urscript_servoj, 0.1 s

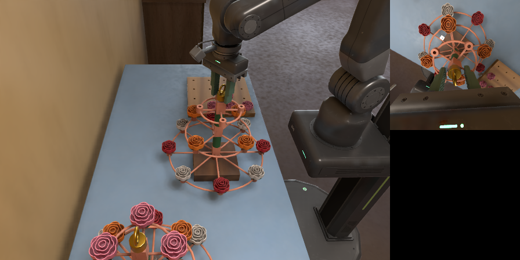R joints -16 19 94 0 67 -24, 467 50 288, 0 1 -100, 63 -77 -1, 39. Torso joints 467. Base. Camera 571 662 727, -4 -73 -68, -100 4 2
servoj([-0.2777, 0.3314, 1.6438, 0.0085, 1.1655, -0.4124])
rq_move(165)
set_torso([0.467])
set_base([0.000, 0.000, 0.0000])

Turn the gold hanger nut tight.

servoj([-0.2774, 0.3321, 1.6432, 0.0074, 1.1695, -0.8747])
